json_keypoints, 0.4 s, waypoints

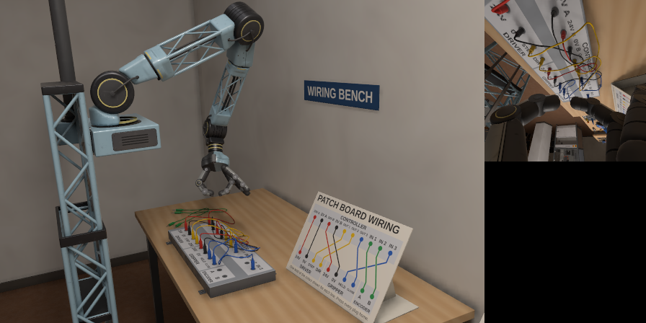R 416 64 223, -21 -44 -87, 90 -44 0, 16, tips 0 -21 158, 30 123 159, 0 19 160, -30 124 157. Base. Camera -149 -1488 765, 39 89 -24, 91 -41 -5
{"arm": {"points": [441.5, 116.4, 328.2, 399.9, 71.6, 223.4, 432.2, 55.7, 223.6], "thumb": [0.0, -20.6, 157.9], "index": [30.3, 122.6, 158.9], "middle": [0.0, 18.7, 160.3], "ring": [-30.3, 124.3, 157.0]}, "base": [0.0, 0.0, 0.000]}

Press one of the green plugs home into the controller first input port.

{"arm": {"points": [394.0, 249.5, 345.4, 358.9, 224.8, 232.0, 385.8, 201.8, 234.2], "thumb": [0.0, -21.1, 158.1], "index": [30.3, 125.4, 156.2], "middle": [0.0, 18.4, 160.4], "ring": [-30.3, 124.4, 156.9]}, "base": [0.1, 0.0, 0.000]}
